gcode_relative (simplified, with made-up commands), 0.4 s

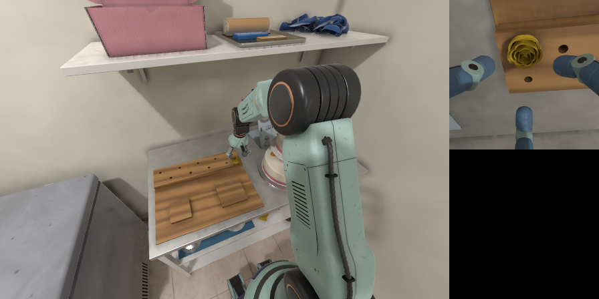R 534 -69 115, 16 -2 -99, 60 79 8, 60, tips 0 -38 146, 33 19 147, -33 19 146. Base. Head -21 45. Camera 49 181 683, 66 -25 -71, -36 -93 0

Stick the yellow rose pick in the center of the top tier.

G91 G1 X0.4 Y0.6 Z-7.1 A0.1 B0.0 C0.4 S60.2
